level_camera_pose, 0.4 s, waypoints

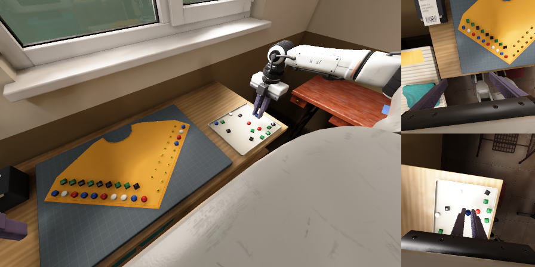R 255 456 509, 0 100 1, 60 0 -80, 16. L -346 282 -2, 0 100 0, 80 0 60, 128. Base. Camera 1322, 0 76 65, 100 0 0
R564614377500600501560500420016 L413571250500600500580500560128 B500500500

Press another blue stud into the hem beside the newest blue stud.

R531611363500600500560500420000
